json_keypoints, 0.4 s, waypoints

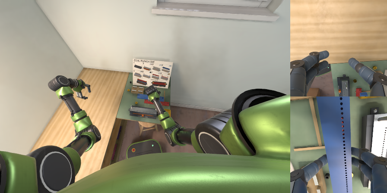R 552 -166 110, 0 0 -100, -94 35 0, 39, tips 0 -27 144, 12 29 146, -12 29 146. L 592 357 286, 0 0 -100, 87 -50 0, 40, tips 0 29 145, 12 -28 147, -12 -29 146. Base. Head -12 60. Camera 101 -13 951, 49 -10 -87, -21 -98 0
{"right": {"points": [552.1, -166.1, 229.7, 579.7, -176.6, 109.7, 524.0, -155.8, 109.8], "thumb": [0.0, -27.2, 144.4], "index": [11.5, 29.4, 146.5], "middle": [-11.5, 29.4, 146.4]}, "left": {"points": [591.8, 356.5, 406.4, 617.7, 341.7, 286.4, 565.6, 371.8, 286.5], "thumb": [0.0, 29.0, 145.2], "index": [11.5, -28.1, 146.8], "middle": [-11.5, -28.5, 146.5]}, "base": [0.0, 0.0, 0.000], "head": [-0.211, 1.048]}

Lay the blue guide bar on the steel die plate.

{"right": {"points": [460.2, -72.5, 258.6, 478.9, -80.2, 138.2, 436.9, -64.6, 139.0], "thumb": [0.0, 0.6, 132.7], "index": [11.5, 4.3, 138.4], "middle": [-11.5, 4.4, 138.4]}, "left": {"points": [591.1, 356.7, 406.7, 617.1, 341.9, 286.6, 565.1, 371.9, 286.7], "index": [11.5, -28.1, 146.7], "middle": [-11.5, -28.3, 146.4]}, "base": [0.0, 0.1, 0.000]}
